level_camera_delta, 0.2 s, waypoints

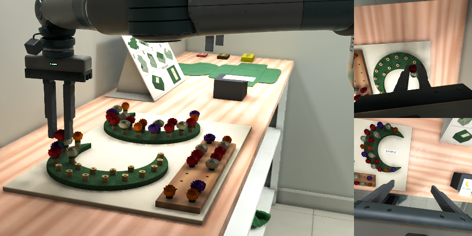R 124 215 1563, 0 100 0, 29 0 96, 128. L -235 345 1046, 1 100 0, -98 1 19, 25. Base. Camera 1317, 1 28 96, 100 -4 0

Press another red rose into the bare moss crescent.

R500500500500500500500 L494500499500498501475 B500500500
